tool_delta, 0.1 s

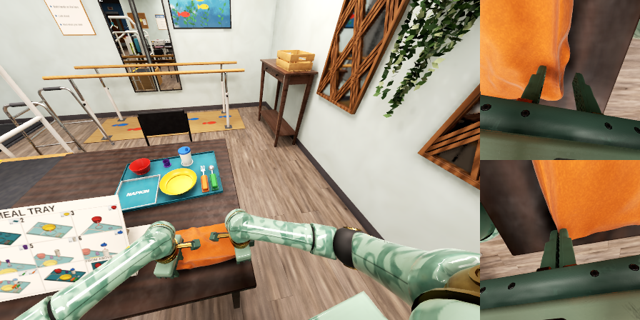R 3 652 234, 1 100 -1, -21 1 98, 2. L -219 648 192, 0 100 0, -1 0 -100, 41. Base. Head -18 40. Camera 678, 0 64 77, 100 0 0

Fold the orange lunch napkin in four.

R500500500500500500498 L495491478500500500503 B500500500
